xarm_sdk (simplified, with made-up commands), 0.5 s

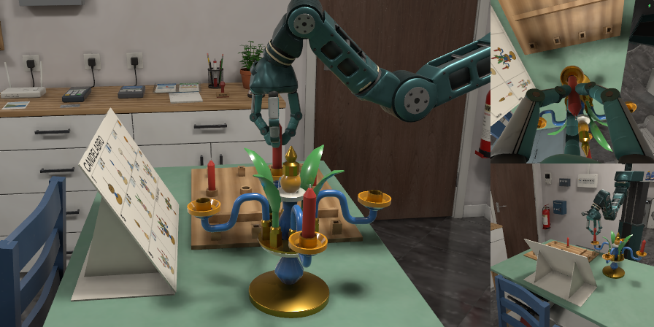R 583 272 256, -6 7 -100, -96 27 8, 12, tips 0 -11 152, 13 7 152, -14 8 151. Base. Camera 276 1297 571, 32 -89 -32, -94 -34 -1
arm.set_servo_cartesian([583.5, 272.3, 256.2, 175.4, 2.9, -105.7])
arm.set_gripper_position(68)
arm.move_thumb(0.0, -10.9, 151.5)
arm.move_index(12.9, 7.5, 151.8)
arm.move_middle(-14.5, 8.4, 151.4)
base.move(0.0, 0.0, 0.0)

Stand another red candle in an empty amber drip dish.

arm.set_servo_cartesian([583.7, 272.1, 240.5, 174.9, 3.9, -105.8])
arm.set_gripper_position(0)
arm.move_thumb(0.0, 3.0, 143.5)
arm.move_index(-11.1, -2.6, 136.8)
arm.move_middle(8.5, -1.6, 137.4)
base.move(-0.2, 0.0, 0.0)
